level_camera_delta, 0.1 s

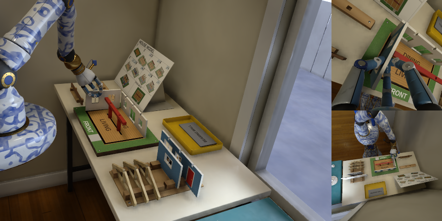R -241 668 1403, 51 81 29, 50 -1 -86, 2, tips 0 -13 146, 3 5 145, -7 5 144. Base. Camera 764, 6 46 89, 99 -13 0

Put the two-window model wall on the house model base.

R501495505502497501512t500521488i479485481m521487484 B500500500
